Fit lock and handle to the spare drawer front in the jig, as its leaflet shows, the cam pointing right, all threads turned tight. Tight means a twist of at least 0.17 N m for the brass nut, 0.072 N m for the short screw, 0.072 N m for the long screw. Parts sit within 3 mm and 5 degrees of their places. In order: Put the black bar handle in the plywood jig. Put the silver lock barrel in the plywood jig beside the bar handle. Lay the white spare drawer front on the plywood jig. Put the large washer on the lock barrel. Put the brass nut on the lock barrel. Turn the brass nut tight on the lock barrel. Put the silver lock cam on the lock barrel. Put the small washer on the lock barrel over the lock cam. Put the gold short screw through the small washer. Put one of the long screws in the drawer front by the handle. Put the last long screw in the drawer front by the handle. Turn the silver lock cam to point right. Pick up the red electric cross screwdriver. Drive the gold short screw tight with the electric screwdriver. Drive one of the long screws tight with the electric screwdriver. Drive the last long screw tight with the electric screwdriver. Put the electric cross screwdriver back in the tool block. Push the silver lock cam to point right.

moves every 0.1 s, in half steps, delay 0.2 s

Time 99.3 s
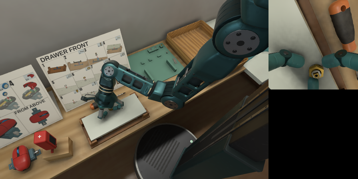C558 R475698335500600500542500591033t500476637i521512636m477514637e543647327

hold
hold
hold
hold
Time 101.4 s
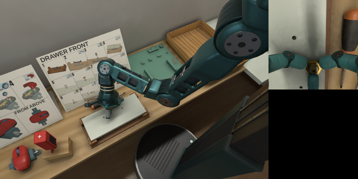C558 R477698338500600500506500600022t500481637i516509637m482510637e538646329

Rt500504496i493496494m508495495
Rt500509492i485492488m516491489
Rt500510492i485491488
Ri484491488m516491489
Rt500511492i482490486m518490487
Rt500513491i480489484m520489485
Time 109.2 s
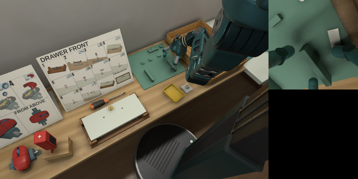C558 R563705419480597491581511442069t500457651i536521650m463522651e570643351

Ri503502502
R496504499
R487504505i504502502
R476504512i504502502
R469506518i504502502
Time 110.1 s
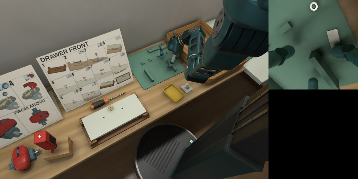C558 R559705422481598491581511442069t500457651i537521651m463522651e568642354

R468508512
R468508504
R466508496
R466508488
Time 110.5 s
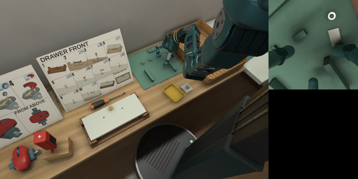C558 R553704425481598491581511442071t500457651i539522651m463522651e566641356

R465510482i499500501
R466510478i497499501
R467510475i496498501
R470504479i497498500
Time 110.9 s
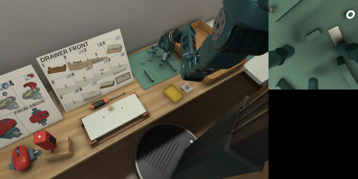C558 R547704425482598492581511442074t500457651i542524652m463522651e564642354

R471506476i496497500
R475506473i495497499
R478504470i495497499
R482504467
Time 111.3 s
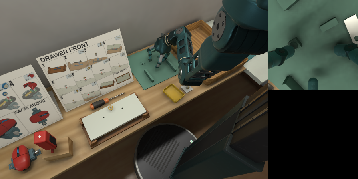C558 R541705421481598492581511443072t500457651i541524652m463522651e562644350

R484502467
R484502469
R485502473
R489500482
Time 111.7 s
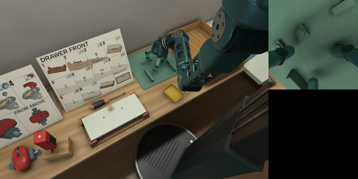C558 R537705414480598491581511442069t500457651i536521651m463522651e561646344

Ri500500501
Ri501501501
hold
Rt500503496i500500496m502499496
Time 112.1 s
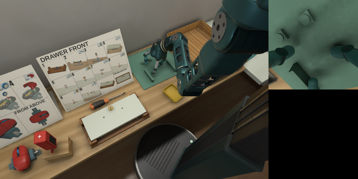C558 R535705411480598491581511442068t500457651i536521651m463522651e560647340

R500494500t500507491i495497489m507496489
R500482502t500511487i491495486m510494487
R507452504502500500500t500512489i491495489m510494490
R518426514507498496500i491495495m509495495
R541426533523496484500i493496499m507496499
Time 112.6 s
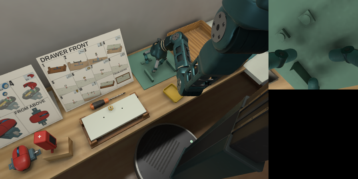C558 R535704411480598491581511442057t500462645i532518644m468518644e560647340

R560446553536494472500t500502500m505497500
R565476554535496475500t500503500
R552498545525498484500t500497501i499499499m501499499
R531506525512498491500t500501498i494497497m505497497
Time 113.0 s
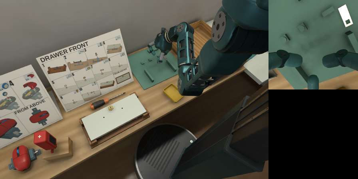C558 R543690418490599506584511446034t500473637i521512637m479512637e561647340

R511502512t500503500i499500500m500500499
Rt500504499i499499499m502499499
Rt500505498i496498498m504498498
Rt500502500i502501501m498501501
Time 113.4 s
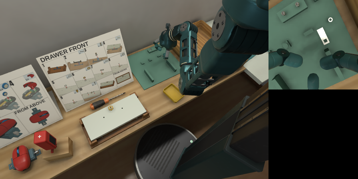C558 R551690424498599517585510449027t500474636i517510635m482510635e562647341

hold
R500504500498500500500t500494502i508505502m491505502
R500510502493500504500t500489502i511507503m489507503
R499512502489498507500t500487507i514508510m486508510
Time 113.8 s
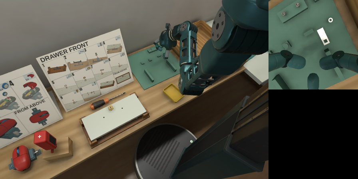C558 R551690424498599517585510449026t500478636i518510636m482511635e562647341

R499512502489496507500t500486513i514508514m486508514
R499514504489496507500m491505511
R501514504489498507500
R500514502489498507500t500499502
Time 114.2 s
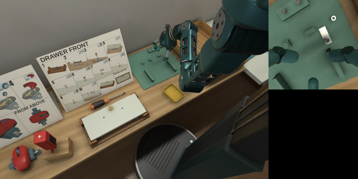C558 R550692424495599511586510449060t500463644i533519646m466519646e562646344

R499512502489498507500
R499512502489498507500t500498500
R500512502489498507500
R500514502489498507500
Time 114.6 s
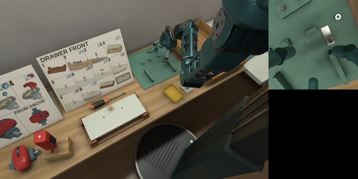C558 R550695425490599504586510450069t500458651i538522651m462522651e563644349

R500514502489496507500
R500514502489496507500
R500512502489498507500
R500514502491498504500
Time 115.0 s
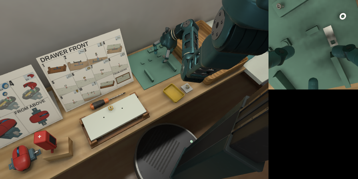C558 R550698425485599494586511451070t500457651i538522651m463522651e565642354

R500518500
R498520500
R500522498
R500518500
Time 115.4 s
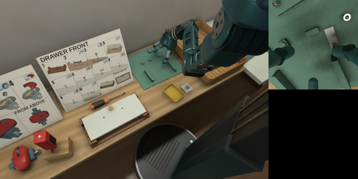C558 R550701425481598488587511452070t500457651i538522651m463522651e566640359

R500514500
hold
R500506498t500500501
R498506499i502501501
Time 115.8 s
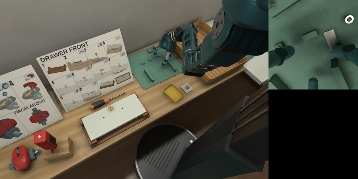C558 R550705425481598488587511451069t500457651i537521650m463522651e566640359

hold
Ri503502502
R497504495499500502500
R496504491
R495506487i503502502
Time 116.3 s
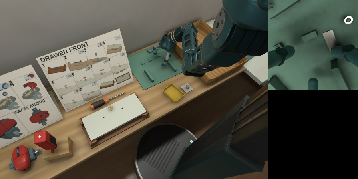C558 R550705425482598489587510451069t500457652i536521650m463522651e566640359

R492508483
R487508481
R481508480
R477508481
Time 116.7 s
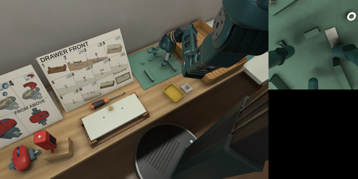C558 R549704424482598490587511451071t500457652i538522651m463522651e565641357

R477510483
R477510483
R480504484i500500501
R479506481i497499500
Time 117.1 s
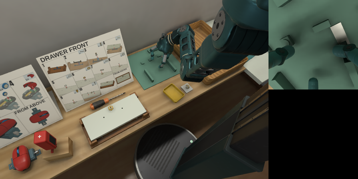C558 R545705421482598489587511451072t500457652i540523652m463522651e564642354

R480506478i496498500
R480506476i495497500
R482506476
R483504473i496497500
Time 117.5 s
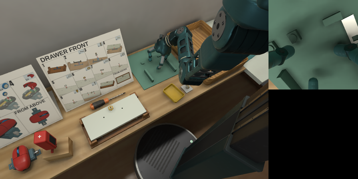C558 R542705418482598489587511451072t500457652i540523652m463522651e562644351

R483504473
R482504476i497498499
R482504478
R487502481
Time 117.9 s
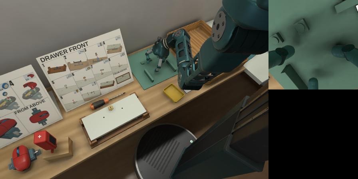C558 R538705413481598489587511451069t500457652i537521652m463522651e561645346

hold
Ri501500500
hold
Ri502501501
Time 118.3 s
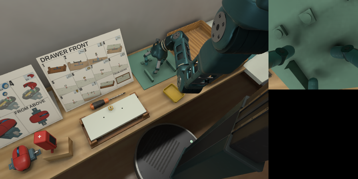C558 R536705410481597488587511451068t500457652i535520651m463522651e560646343

R500498500t500505493i498499493m505497493
R500492500t500509488
R503476503502500500500t500508490i497498493m504498493
R509456510505500497500i497498493m503498493
R525450525518498489500i496498494m503498494
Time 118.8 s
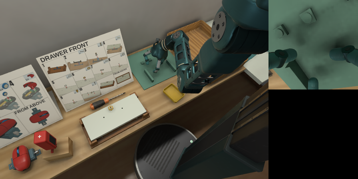C558 R536704410481597488587511451058t500464643i533519645m468519645e560646343

R546460546536496479500t500500499
R557480554541494475500t500501498i499500500m501500500
R549496550533496482500t500500502i496498498m504498498
R533504535518498489500t500499501i500500499m500500499
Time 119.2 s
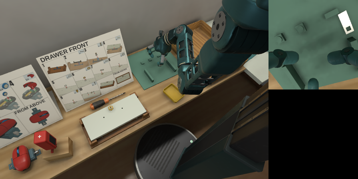C558 R543695418491599506589510455050t500466639i529517638m471517638e561647341

R516504517t500500501i500500499m501500499
R503502505503500497500t500501497m498501500
hold
R500500498500500500500
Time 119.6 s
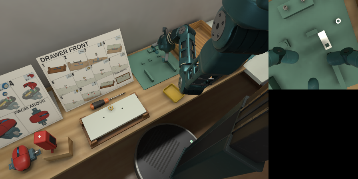C558 R550696424498599517590509457049t500466640i528516637m472516637e562647341

R501494504493500504500t500496505i506503508m495503508
R503484512483498508500t500490513i506503511m495503511
R507486519474498513500i505503510m496502510
R508504523473498515500i505503507m496503507
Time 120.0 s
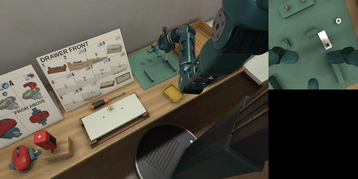C558 R549695424497599514590509457056t500464641i531518642m468518642e562647342

R507520519475500514500
R505528513478500512500i502501502
R505530511483498508500
R502530508489498505500
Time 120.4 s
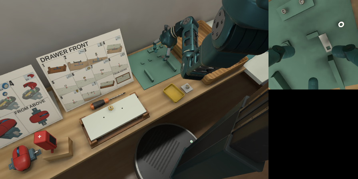C558 R551697428487599496589510456070t500457651i538522651m463522651e565642356

R501528504495500503500
R500524502
R500516500
R500510498
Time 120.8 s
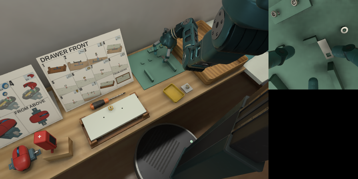C558 R551703429483598488589510456070t500457651i538522651m462522651e567637363

R495508497
R490504494
R487500489
R485498487
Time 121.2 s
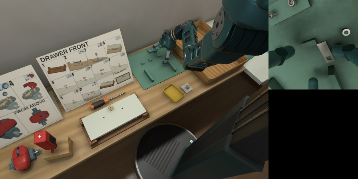C558 R550705429483598489589511456070t500457651i538522651m462522651e567637364

R485500487
R485502489
R485500489
R485500489
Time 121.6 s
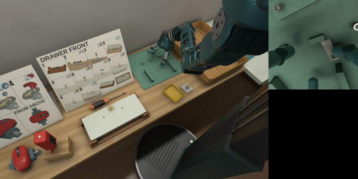C558 R548705426483598489589511456070t500457651i538522651m462522651e565639361

R485500487
R485500487
R489500490
hold
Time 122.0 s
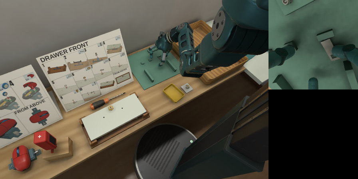C558 R544705424483598489589510456070t500457651i538522651m462522651e564640358

hold
hold
R495500497
R492500494
R490500492
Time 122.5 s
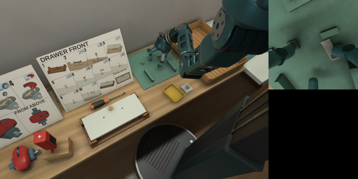C558 R543705423483598489589511456070t500457651i538522651m462522651e563641357

R487500491
R487500491
R487500489
R487500489
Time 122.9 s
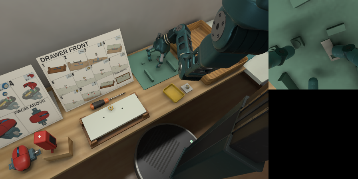C558 R541705421483598489589511456070t500457651i538522651m462522651e562642355

R485500489
R487500491
R490502492
R498500499
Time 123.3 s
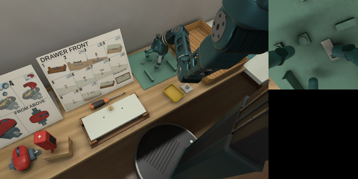C558 R538705419483598489589511456070t500457651i538522651m462522651e561643353

R502496501
R505486503
R503478503
R502482501
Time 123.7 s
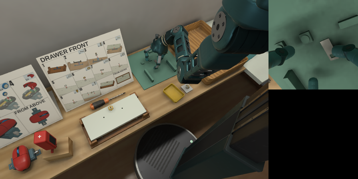C558 R537704419483598489589511456070t500457651i538522651m462522651e561643352

hold
hold
hold
R509496504505484497500t500505494i495497493m505497493
R518492506512466491500t500509489i490494485m510494485
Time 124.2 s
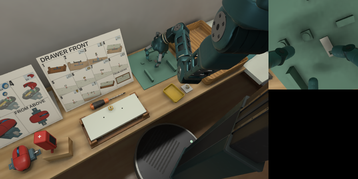C558 R538701419483598489589511456070t500457651i538522651m462522651e561643352

R522494505518450487500t500511487i490494487m510495487
R519500503519442485500t500510491i491495492m509495492
R518504506515446484500t500506496i492495497m508495497
R516506504509460487500t500503499i495497499m505497499
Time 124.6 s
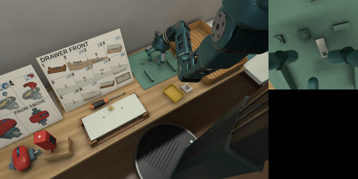C558 R541700420490599493597508477049t500466640i528516639m472516639e561643354

R509504504504478493500t500503500i496498500m504498500
R502502501501492498500t500502501i499500500m501500500
Rt500501498i494497497m506497497
Rt500502500i499500500m501500500
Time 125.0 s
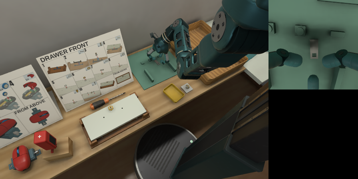C558 R544701421500600500600500506034t500472637i521512636m479512636e561641356

R500502500t500502499i498499499m502499499
R500516500t500502500i502501501m498501501
R500530500t500502500
R500538500
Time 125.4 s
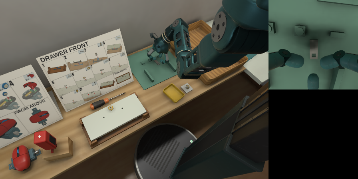C558 R544701421500600500600500507028t500475636i518510635m482510635e561641356

R500536500
R500532500
R500524500
R500514500
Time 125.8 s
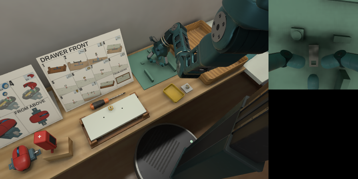C558 R545709421500600500600500507028t500477636i519511636m480511636e561641357

hold
Rm500500501
Ri500500501
Rt500502501i498499501m502499501
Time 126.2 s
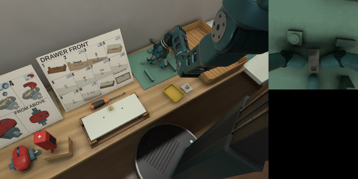C558 R545712421500600500600500507028t500478636i519511636m480511636e561641358

Rt500504501i496498501m504498501
Rt500504500
Rt500504500i496497500m504498500
Rt500504500i496497500m504497500
Rm504498500
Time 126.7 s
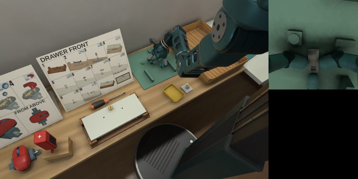C558 R545711421500600500600500507022t500481636i517510637m483510636e561641358

Rt500500499i498499499m501499499
Rt500502498i496497497m504498497
hold
Rt500503498i495497497
hold
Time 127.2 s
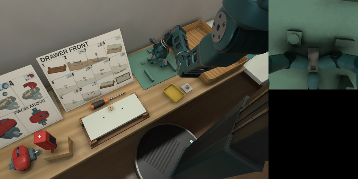C558 R545711421500600500600500507018t500482636i515509636m485508636e561641358

hold
R500496498
R499484494500498500500
R488456484508488500500t500503499i496497498m502499500
R478432470517474502500t500502499i496497498m501499500
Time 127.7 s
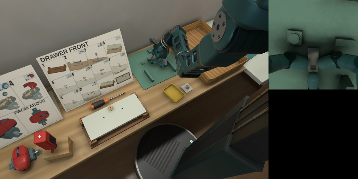C558 R545711421500600500600500507018t500482636i515509636m486508635e561641358

R472434460529456501500i496497498
R468450452537442499500t500503498i496497497m502499499
R465464451540436494500i495496497
R466472455541434492500i495496496
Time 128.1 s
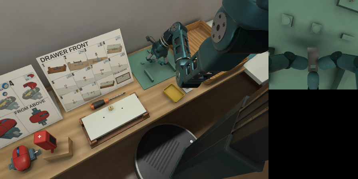C558 R540699415498599516595497530017t500482636i515509637m486508636e560645348

R468480454540434488500i495496496
R468482452539434484500i495496496
R466484453537436483500i495496497
R466486453534434479500i495496497
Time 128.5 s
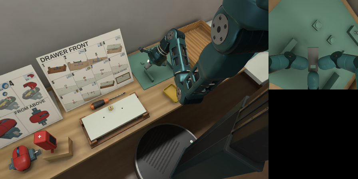C558 R533693406491590542571476567017t500482636i515509637m486508636e559649331

R466490455532434478500i496496497
R464490455529434476500i496496496m502498499
R464492455525432475500i496496496
R466492453522432474500i496495496
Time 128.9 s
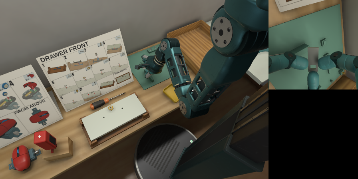C558 R526690398482581555534452581017t500482636i515509637m486508636e560649319

R466494453522432472500i496495497
R464494455524432471500i496495497
R464496455522430474500i496495497
R464496455522430472500i496495497m502498499
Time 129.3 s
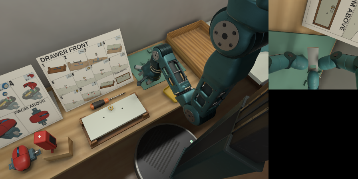C558 R517688387467576556476436573017t500482636i515509637m486508636e564649313

R465498457520432472500t500504498i496495497m502498499
R465498457518432473500i496495497m501498499
R465498457518430473500i496495497
R464500455520430472500i496495496
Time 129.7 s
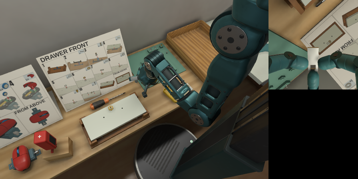C558 R509688378456575548434436539017t500482636i515509637m486508636e568649311

R464500455520430472500i496495496
R464502455520430472500i496495496
R462502456518432473500t500503498i496495497
R462502456518432471500i496496497m500499499
